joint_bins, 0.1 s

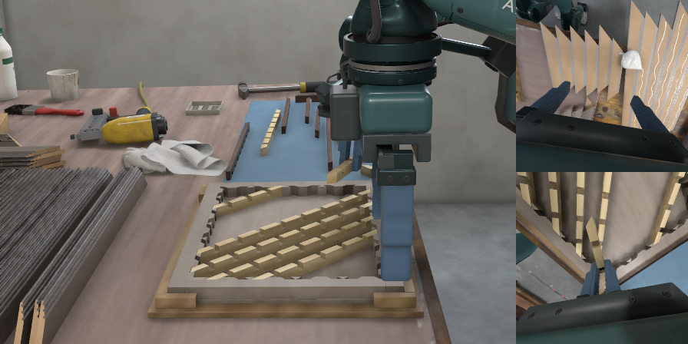R joints 95 81 -102 133 -101 83 -12, 335 -320 95, 10 -5 -99, 90 -42 11, 11. L joints 1 96 22 114 106 -108 27, 328 420 266, 0 -1 -100, 1 100 -1, 110. Torso joints 362. Base. Camera 377 1043 516, 8 -95 -30, -100 -7 -4

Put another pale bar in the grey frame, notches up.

124 108 129 131 124 128 158 1 128 126 127 129 126 128 129 255 131 128 128 128
